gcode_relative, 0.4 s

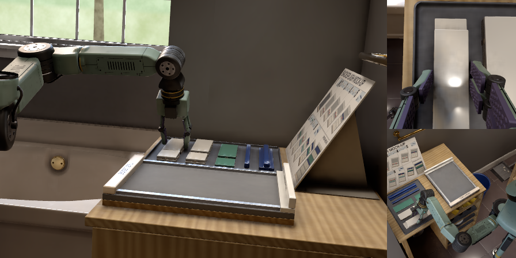R 701 299 36, 19 37 -91, 93 -37 4, 51. Base. Camera 378 -1171 360, 24 95 -19, 97 -23 7

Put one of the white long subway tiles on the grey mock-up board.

G91 G1 X0.0 Y-0.8 Z5.0 A0.0 B0.0 C0.0 S43.1
